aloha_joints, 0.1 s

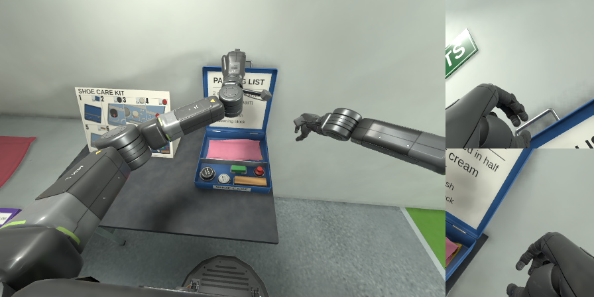R joints 86 54 -99 97 -136 46 -113, 586 -253 162, 18 9 -98, 98 -1 18, 12, tips 15 28 124, 15 66 125, 7 44 74, -10 40 66, -22 40 59. L joints 72 11 -72 75 -29 -58 88, 716 1 367, 90 -1 -44, -44 0 -90, 13, tips 16 -34 123, 23 -62 124, 6 -62 124, -10 -40 65, -21 -39 59. Torso joints 342. Base. Head 5 48. Camera 77 5 631, 66 6 -75, 9 -100 0
[1.261, 0.196, -1.262, 1.308, -0.508, -1.015, 1.531, 0.13, 0.016, -0.034, 0.123, 0.023, -0.062, 0.124, 0.006, -0.062, 0.124, -0.010, -0.040, 0.065, -0.021, -0.039, 0.059, 1.492, 0.937, -1.720, 1.700, -2.371, 0.796, -1.972, 0.13, 0.015, 0.028, 0.124, 0.015, 0.066, 0.125, 0.007, 0.044, 0.074, -0.010, 0.040, 0.066, -0.022, 0.040, 0.059, 0.342, 0.000, 0.000, 0.000, 0.086, 0.837]

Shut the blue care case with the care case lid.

[1.272, 0.131, -1.271, 1.145, -0.670, -0.947, 1.659, 0.05, 0.017, -0.043, 0.121, 0.022, -0.057, 0.123, 0.006, -0.058, 0.123, -0.010, -0.040, 0.063, -0.021, -0.040, 0.058, 1.490, 0.935, -1.721, 1.700, -2.375, 0.795, -1.970, 0.13, 0.015, 0.028, 0.124, 0.015, 0.066, 0.125, 0.007, 0.044, 0.074, -0.010, 0.040, 0.066, -0.021, 0.040, 0.058, 0.343, 0.000, 0.000, 0.000, 0.087, 0.837]
